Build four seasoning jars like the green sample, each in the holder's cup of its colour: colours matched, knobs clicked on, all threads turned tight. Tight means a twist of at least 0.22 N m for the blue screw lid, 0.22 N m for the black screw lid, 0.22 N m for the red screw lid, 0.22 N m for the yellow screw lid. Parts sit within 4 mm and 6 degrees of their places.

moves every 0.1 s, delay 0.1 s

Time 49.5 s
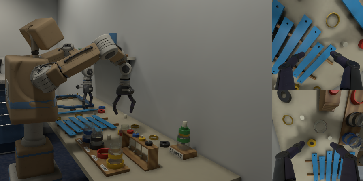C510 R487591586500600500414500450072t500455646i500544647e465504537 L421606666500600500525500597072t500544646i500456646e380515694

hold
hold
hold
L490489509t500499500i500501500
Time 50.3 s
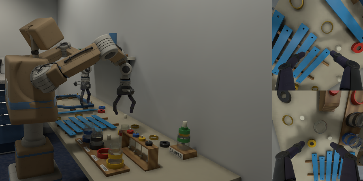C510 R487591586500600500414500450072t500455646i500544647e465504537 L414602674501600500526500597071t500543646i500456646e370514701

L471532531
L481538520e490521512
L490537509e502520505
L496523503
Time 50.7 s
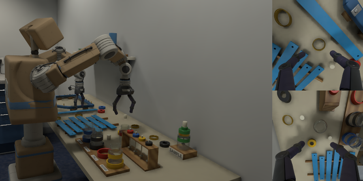C510 R487591586500600500414500450072t500455646i500544647e465504537 L402615687500600499526501597070t500543646i500457647e359522710

L498508500
hold
hold
hold
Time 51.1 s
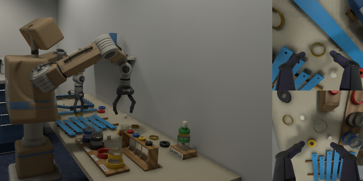C510 R487591586500600500414500450072t500455646i500544647e465504537 L401621688500600500525500597070t500543646i500457647e360525711

hold
L500505499
L501512500
L500515500
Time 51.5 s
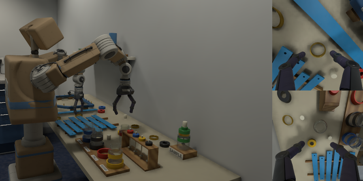C510 R487591586500600500414500450072t500455646i500544647e465504537 L401623688500600500526500597070t500543646i500457647e360526711

L499513499
L499507499
hold
hold
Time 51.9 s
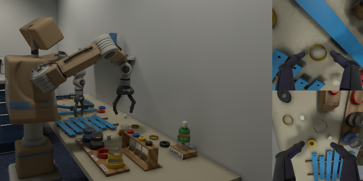C510 R487591586500600500414500450072t500455646i500544647e465504537 L402628688500600500526500597070t500543646i500457646e361529711

Lt500488500i500512500
hold
Lt500488500i500512500
Lt500496500i500506500
Lt500497499i500507499
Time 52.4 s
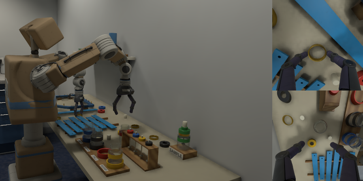C510 R487591586500600500414500450072t500455646i500544647e465504537 L402628688500600500526500597050t500532646i500465647e361530711

Lt500488497i500521495
Lt500479493i500533489
Lt500476493i500535488
R499505503 L499490498t500475492i500535488
R498517512 L500475498
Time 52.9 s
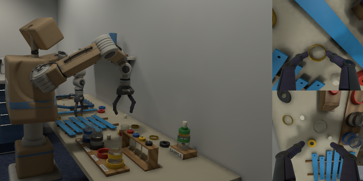C510 R487591586500600500414500450072t500455646i500544647e465504537 L402628688500600500525500597047t500531645i500468646e361530711

R497530520 L501461493
R497538526 L502455486
R497542529 L503454477
R497542529 L505458470e511472484
